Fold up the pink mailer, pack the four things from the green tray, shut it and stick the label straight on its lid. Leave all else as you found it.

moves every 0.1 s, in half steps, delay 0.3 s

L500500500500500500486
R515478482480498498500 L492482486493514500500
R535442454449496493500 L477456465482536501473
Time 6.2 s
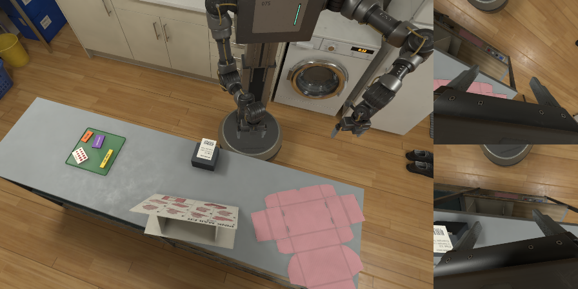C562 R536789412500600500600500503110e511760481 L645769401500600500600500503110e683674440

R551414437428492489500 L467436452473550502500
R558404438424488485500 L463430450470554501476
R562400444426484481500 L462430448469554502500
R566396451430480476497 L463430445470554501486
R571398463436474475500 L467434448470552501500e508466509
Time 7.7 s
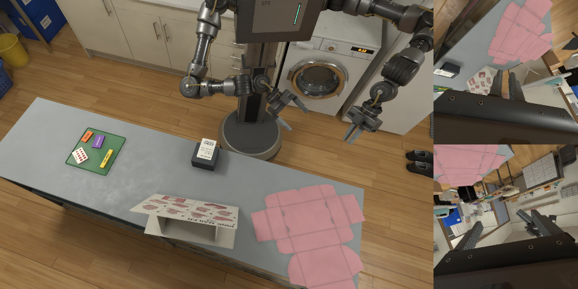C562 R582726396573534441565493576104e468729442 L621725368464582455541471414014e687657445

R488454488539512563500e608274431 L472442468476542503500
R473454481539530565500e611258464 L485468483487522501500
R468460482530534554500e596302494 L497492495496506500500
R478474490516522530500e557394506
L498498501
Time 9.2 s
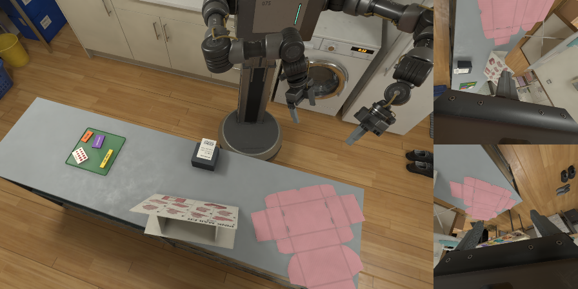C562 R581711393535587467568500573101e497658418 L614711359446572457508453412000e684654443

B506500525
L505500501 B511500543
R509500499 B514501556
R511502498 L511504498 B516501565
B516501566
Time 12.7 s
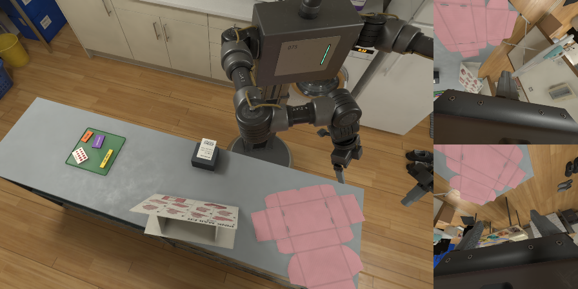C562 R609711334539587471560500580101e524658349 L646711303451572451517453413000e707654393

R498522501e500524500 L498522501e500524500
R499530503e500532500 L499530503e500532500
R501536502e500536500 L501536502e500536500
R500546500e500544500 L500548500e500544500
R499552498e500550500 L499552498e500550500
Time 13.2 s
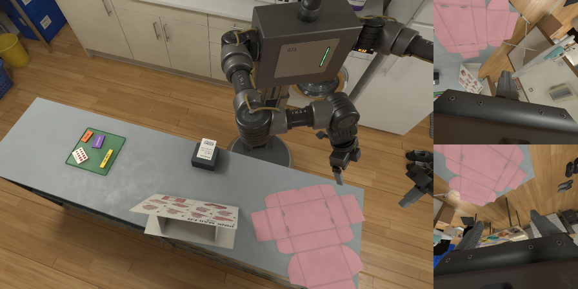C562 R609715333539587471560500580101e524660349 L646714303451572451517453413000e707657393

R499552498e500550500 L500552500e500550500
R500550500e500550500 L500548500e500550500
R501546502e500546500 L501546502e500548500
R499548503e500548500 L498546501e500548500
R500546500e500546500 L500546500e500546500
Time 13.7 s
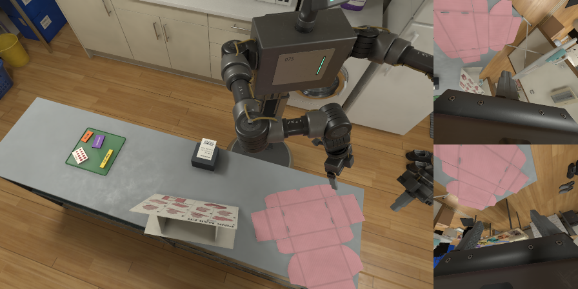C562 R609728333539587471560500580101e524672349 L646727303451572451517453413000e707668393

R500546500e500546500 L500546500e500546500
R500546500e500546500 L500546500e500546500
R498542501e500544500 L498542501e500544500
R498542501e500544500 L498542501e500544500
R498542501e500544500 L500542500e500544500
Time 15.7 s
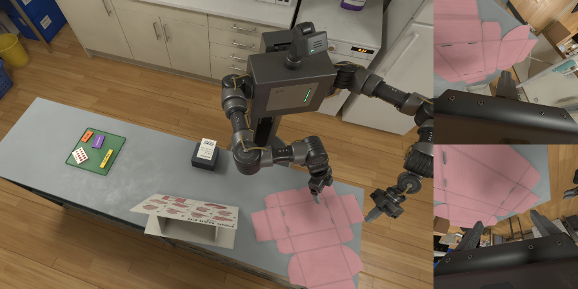C562 R609774333539587471560500580101e524719349 L646774303451572451517453413000e707715393

R498530501e501532502 L500530500e498534501
R499522503e501524502 L500522500e498526501
R499514503 L500514500
R500504500
hold
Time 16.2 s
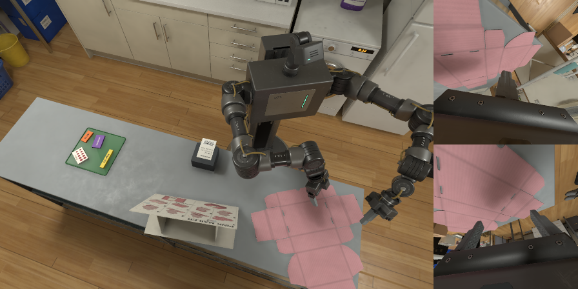C562 R609784333539587471560500580101e524729349 L646783303451572451517453413000e707725393

hold
hold
R522536498e515498502 L493528472515500502500
R543570498500502500500e535502505 L484556442531502505500
R548586495e544520504 L479570429536502506500
R540582493e539536503 L482570434534500506500
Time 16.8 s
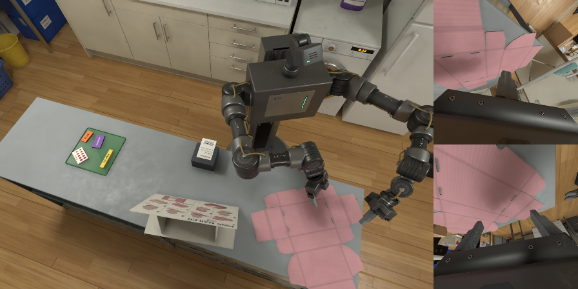C562 R609785333539587471560500580101e524731349 L646784303451572451517453413000e707727393

R528574500e531546501 L485564451525500504500
R515564502 L491562468516500504500
R506552503 L497560483508500502500
R501544502500502500500 L500562493
R500532500 L501540497
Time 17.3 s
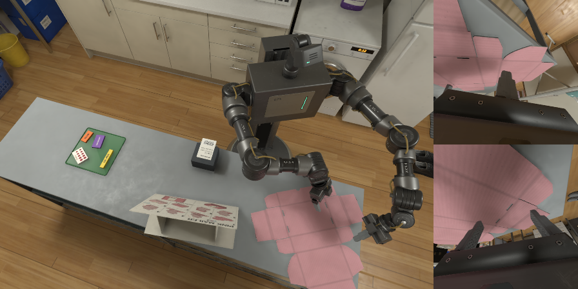C562 R619804332538588471561500579101e533737350 L642800288447580473517479404000e678734373

R501524502500500500500
R501518502 L500500500
R499522503
R499524503
hold
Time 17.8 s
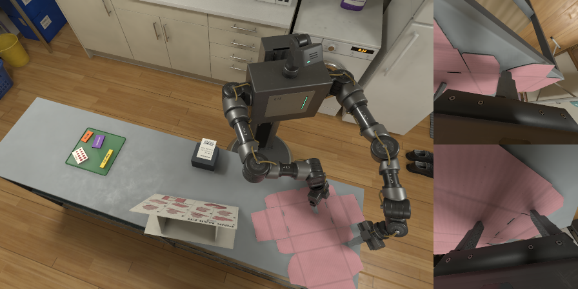C562 R620814332538588470562500579101e534744350 L641812286446581476517483403000e668744369

hold
hold
hold
hold
L502502496
L504504495
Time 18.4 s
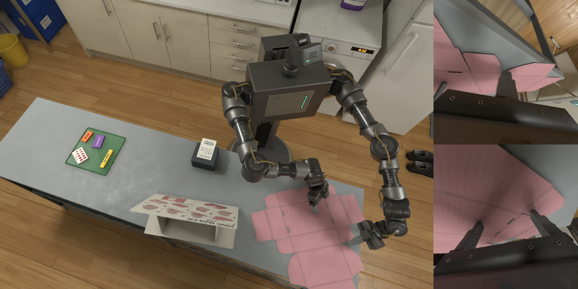C562 R620814332539587469562500579101e533745350 L641811286446581476517482403000e668744369

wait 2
L501502497
hold
L501508497
R499528503 L502520499
R499530503 L503526501
L502518499500498500500
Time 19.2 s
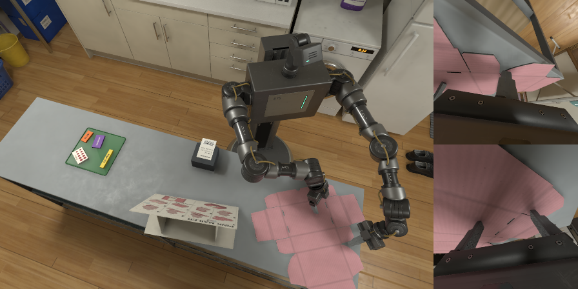C562 R620814332539587469562500579101e533745350 L641812286446581476517482403000e667744369

L502508499
L500508504
L498508513
L496508516
L496506516
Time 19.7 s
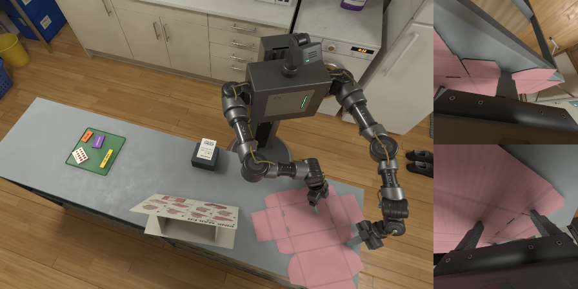C562 R620814332540586469562500579101e533745350 L641814286446580475518482403000e668746369

hold
hold
hold
L496500509
L495494508
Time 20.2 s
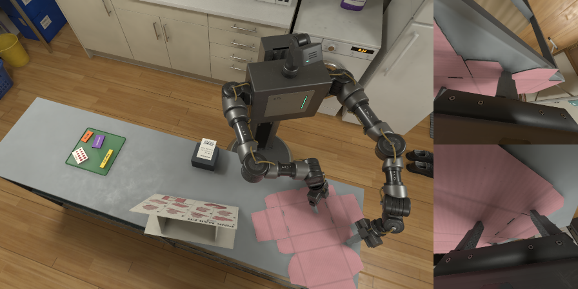C562 R620814333540587469561500579101e533745350 L641814288447580473519480404000e675744371

L495488508501504502500
L494484510497504499500
L494480513487502498500
L493476516479502496500
L493474520472502496500e580484545
L493474523469504495500e580492545
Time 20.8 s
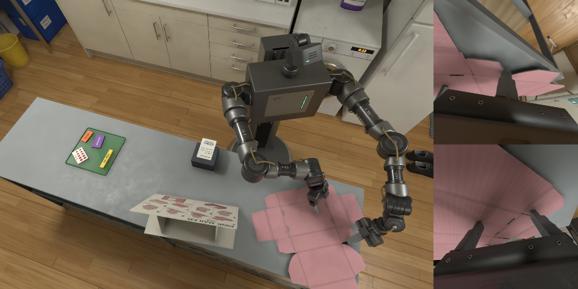C562 R620814333539587469561500579101e533745350 L641812288447580472518478404000e677742372

L493478527467504496500e572500548
L494484529467504496500
L493486532469504495500
L495480526467502496500
L493486532466500494500
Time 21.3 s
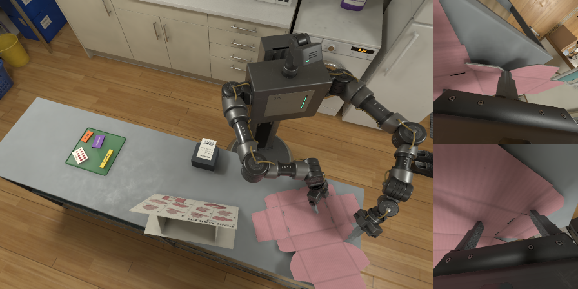C562 R620814333540587470561500579101e533745350 L640805291452572450516451414000e697740383

L495488538466500494500
L493492544469500495500
L492500542476502498500
L501504509498504504500
L511504468522506510500
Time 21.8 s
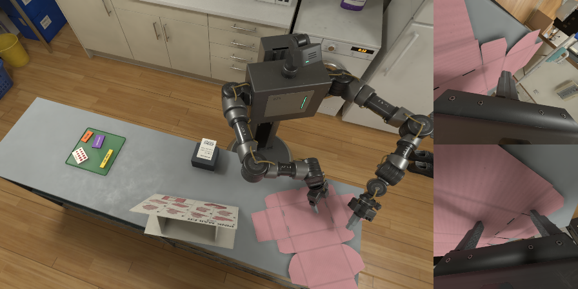C562 R620814333540587469561500579101e533745350 L638800301455557431512427433000e710744394

L517504446536506514500e468466466
L515508447536506514500
L522510450533506513500
L526512454532506511500
L533508462528504511500
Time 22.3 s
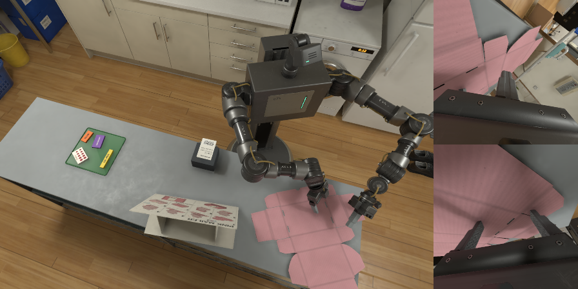C562 R620814333540587470561500579101e533745350 L639800301450557434513430430000e710744395

L535504472519502509500
L526504485510502506500
L511502491
L501504495
hold
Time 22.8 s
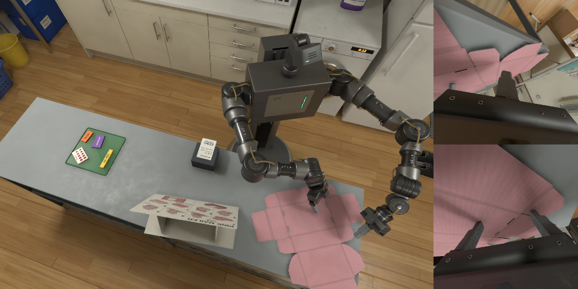C562 R620814333540587469561500579101e533745350 L646801292441565452516452414000e701742386

L501508495503498501500
L497518490513498499500
R501532497 L489528486523496496500
L483532482529496494500
L484532481532496495500
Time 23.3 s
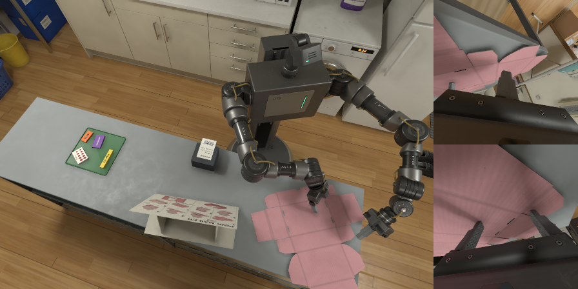C562 R620814333540587469561500579101e533745350 L647801291441566454516453413000e700742385

L487534482532496495500
L488532484529494494500
L491528489519496496500
L496526493
L502528496
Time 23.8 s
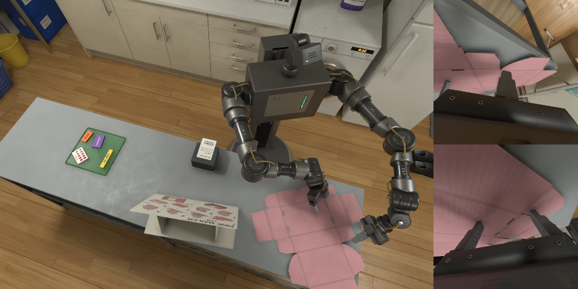C562 R620814333540587469561500579101e533745350 L643807288445577470517475405000e680741374

L502526496
hold
L500510496
L502506496
hold
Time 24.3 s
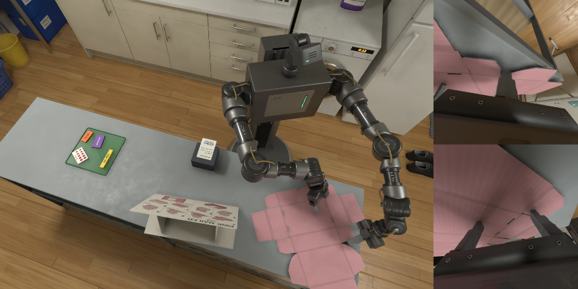C562 R620814333540587470561500579101e533745350 L642813287446581475519482403000e670744370

L502506503
L499506510
L498504513
L499506517
L498506515
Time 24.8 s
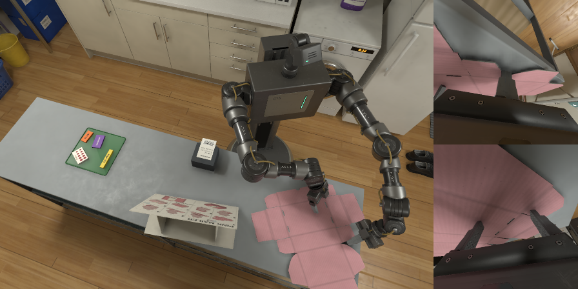C562 R620814333540587470561500579101e533745350 L641814287447581475519482403000e672745370

hold
hold
hold
R500532496 L496502509
L496494509503504501500
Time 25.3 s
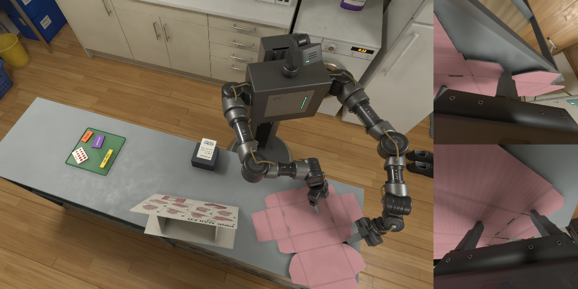C562 R620814333539587470561500580101e533745350 L641813289447580472520480404000e677743372

L495486512495504499500
L494484517486504496500
R500532496 L494480522479504496500
L494480525472504496500
L491482528468504493500
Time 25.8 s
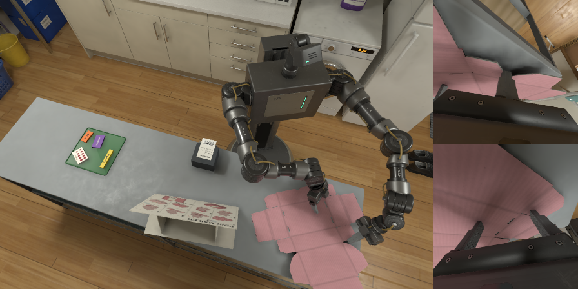C562 R620814333539587470561500580101e533745350 L641810289448579468520475405000e680742374

L492484533466504494500e568498548
L491488536466504494500e560502546
L490492538468504493500e554510545
L490496543470504492500
L488500551471504494500
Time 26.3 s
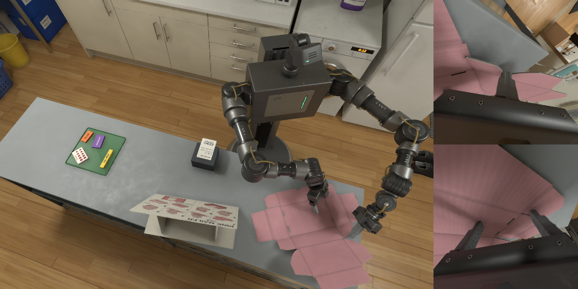C562 R620814333540587470560500580101e533745350 L640803293453568444517445418000e699741385

L488508558473504493500
L490516554479504496500
L499520517504506502500
L511522475527510507500
L517522450539510512500
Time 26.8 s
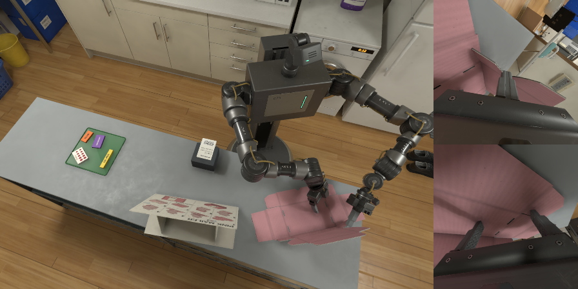C562 R620814333540587470560500580101e533745350 L638797305457550425513421440000e712745397

L519524449542508512500
L524524453539506512500
L530522457535504512500
L537514464528502511500
L539506472521502508500
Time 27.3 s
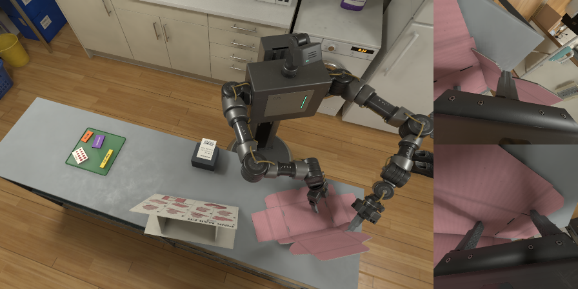C562 R620814333540587470560500580101e533745350 L640799298447560440515437424000e709744393

L527504482512502505500
L510504489
hold
hold
hold
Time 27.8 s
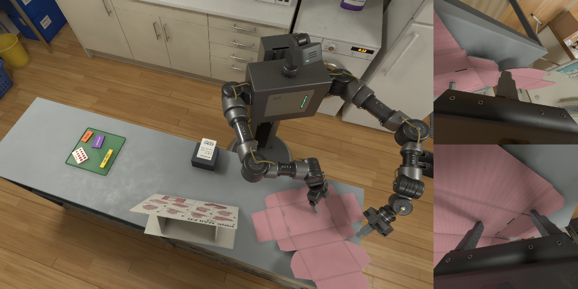C562 R620814333540587470560500580101e533745350 L647800292441566453517453413000e701742386

hold
L503508494
L502508492
hold
L501506495
hold
L504508495
L516516495512500505500
L533528497527502510500
L531540489530502515500
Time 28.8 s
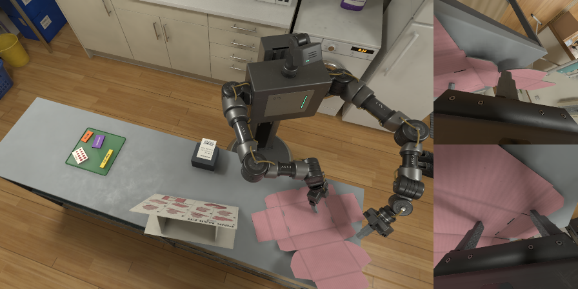C562 R620814333540587470560500580101e533745350 L647801291441566453517453413000e701742386

L518552480525504518500
L495550475516504516500
L474540471508504514500
L453522476502504515500
L443506483497504518500
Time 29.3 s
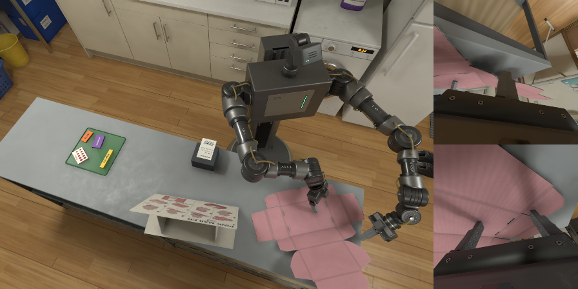C562 R620814333540587470560500580101e533745350 L652808290434567466519471406000e691746379

L449488477489504521500
L460478468484506524500
L471472478478508522500
L477464497473510521500
L484456521472508519500
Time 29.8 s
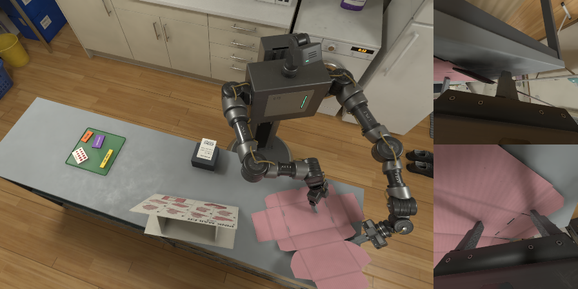C562 R620814333540587470560500580101e533745350 L641811285423556469519473405000e677755373

L487454538477508516500
L486460543496508516500
L485470541517506518500
L485480541531504517500
L485484541536502514500
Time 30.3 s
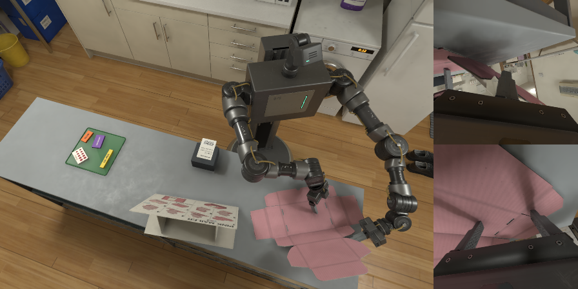C562 R620814332539587469563500578101e533745350 L636801288413535465518457411000e689759379

L487492545537502511500
L490498546537502508500e525492518
L490504546539502503500
L487508545540502497500
L485514541538502489500
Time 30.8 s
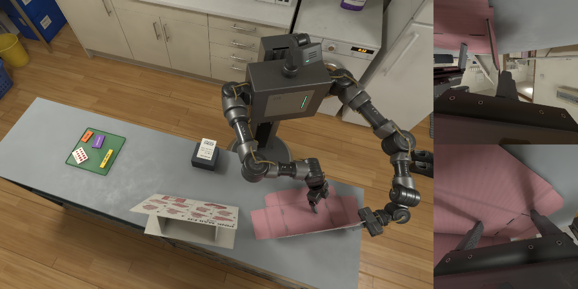C562 R620814332539587468563500578101e533745350 L632795300408531475520481404000e697759384

L483518538535504484500
L482524532530506475500
L482526525524508470500
L486526515518510468500
L486528511516510465500
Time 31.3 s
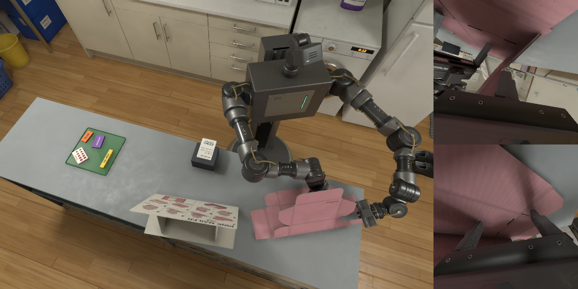C562 R620814333538587468563501578101e533745350 L630798311410541486520512403000e700755386

L485530509514510464500
L486532508513510462500
L493536511511508463500
L493540511511508463500
L492548514507508468500
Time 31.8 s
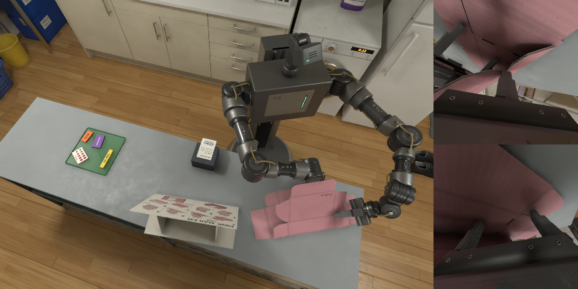C562 R620814333539587469563500578101e533745350 L627802315426567499519520404000e691743379

L490554515505508474500
L492552514504506484500
hold
hold
L493542509
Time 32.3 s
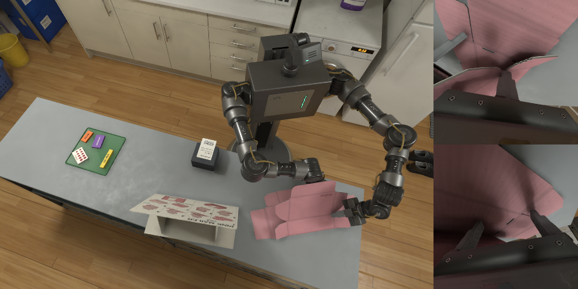C562 R620814333539586468563500578101e533745350 L626805316448585505520517404000e679733374

hold
hold
hold
hold
hold
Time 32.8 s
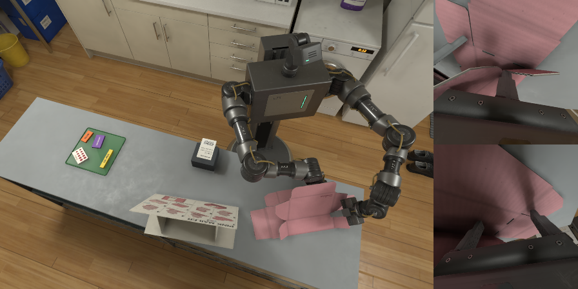C562 R620814333540586468563500578101e532746350 L626807317450587505519517403000e678733373

hold
hold
hold
hold
L497524499502500503500
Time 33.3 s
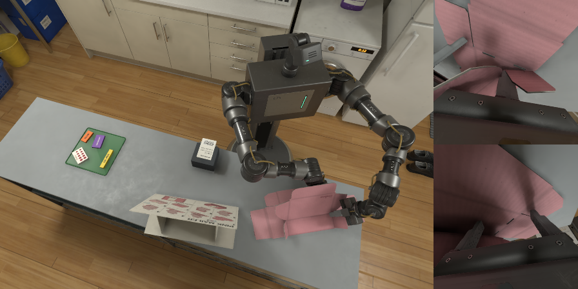C562 R620814333540586468563500578101e532746350 L625808318451587506519518403000e678734373

L496506489502500515500
L497488479499502531500
L499480475497500539500
L504480479496496540500
L511482484494492541500
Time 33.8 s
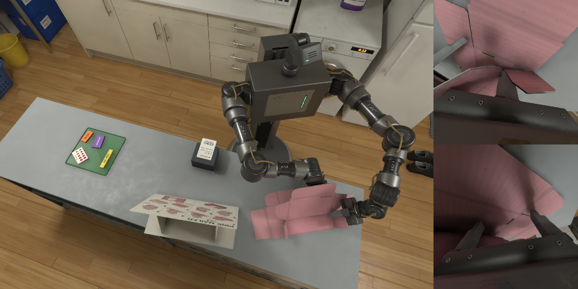C562 R620814333540586468563500578101e533746350 L625807317448585507519519404000e678735373

L516482488493492539500
L516482488489492537500
L516478484484494535500
L517476478479496531500
L519480470474496527500
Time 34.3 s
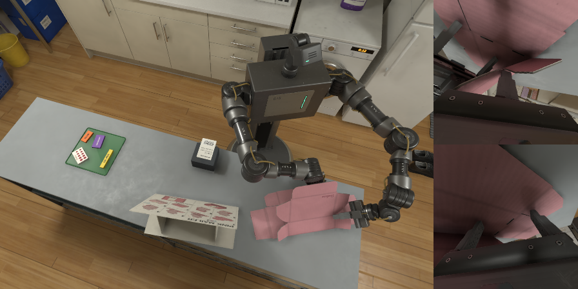C562 R620814333539587469562500578101e533745350 L626801313422562501515520403000e688744378

L519488458469498518500
L522494447466498509500
L527500440465498495500
L532510437468498484500
L537518434472496477500
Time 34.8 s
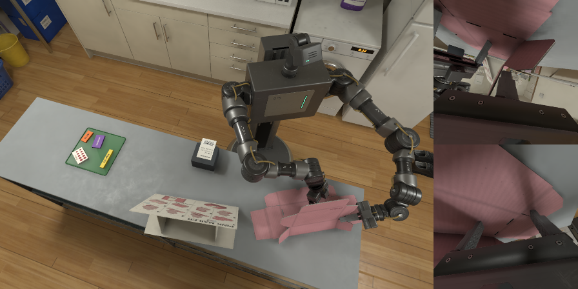C562 R620814333539587469562500578101e533745350 L630795308409540488515504401000e696754383

L538526435481494472500
L539534440490492467500
R503528501 L536544446497490464500
R503510501 L524562465507490465500
R499490498504498502496 L510572485512490470500
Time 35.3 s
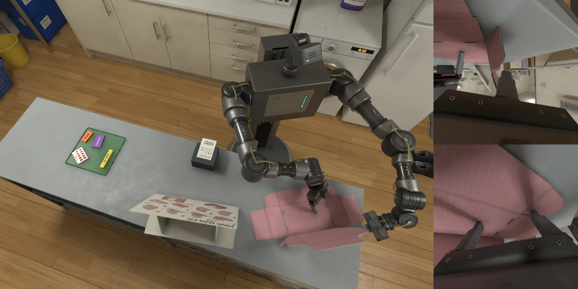C562 R620814333539587469562500578101e533745350 L638797293415547475515475404000e688750377

R486476485504506502500 L504552495509492481500
R468468470502516503489
R447478454504526502500e476476495
R435492441505534504494
R430500432506536506500 L499504498
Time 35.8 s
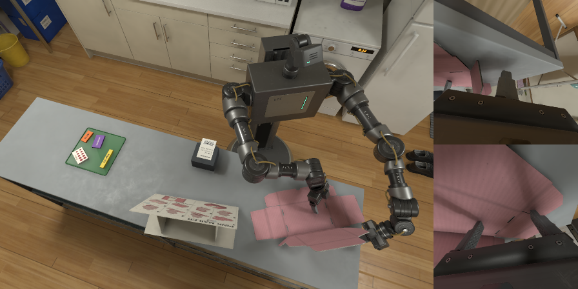C562 R619812331538588470563499577101e533743350 L643810285432568472515475404000e675749372

R430502432506536506493
R429498435505536504500
R431500439505536504497e481486500
R442510449505530504500e493488500
R459520462504522502500
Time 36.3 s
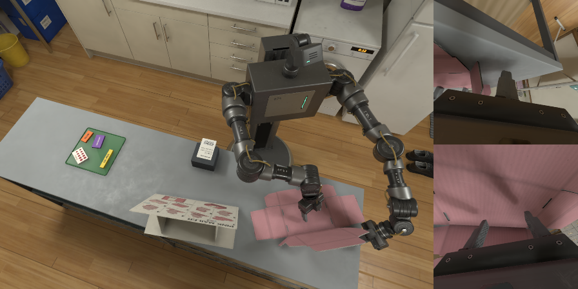C562 R603809316525590465583499556077e527739349 L643810285433569472515475404000e675748372

R479528480
R491532493 L500504507502500499500
R498530501 L497502534505498492500
R501524502 L498498567508496486500
R501526502 L501494583513498487500
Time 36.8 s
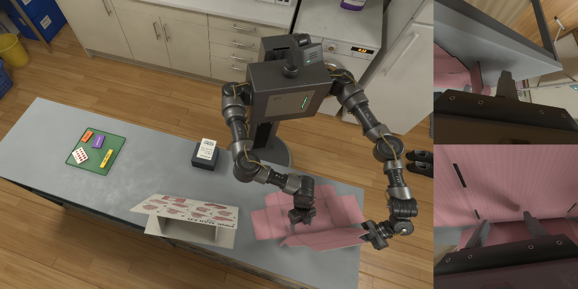C562 R590812304514592464593499536074e524739349 L643810285433569472515475404000e675748372

L496498584517500490500
L487504575507498489500
L477504567491498485500
L472502551477496481500
L464502533472496477500
